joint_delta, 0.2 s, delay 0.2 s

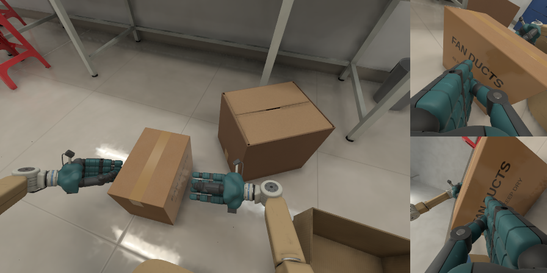R joints 41 -4 57 74 -79 49, 506 153 222, -13 96 -23, 42 -15 -89, 0, tips 0 13 180, 43 25 197, 14 25 197, -14 25 197, -43 25 197. L joints 12 51 43 139 -77 -14, 439 510 192, 55 -71 -43, -62 -70 37, 0, tips 0 -13 179, 43 -24 197, 14 -24 197, -14 -24 197, -43 -24 197. Torso joints 25. Head 20 52. Camera 248 30 899, 58 21 -79, 34 -94 0

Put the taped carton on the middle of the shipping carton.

R553489393542574537500t500530478i500490498m500491499r500491499l500490498 L589466391524431477500t500474480i500511498m500506499r500509499l500510498
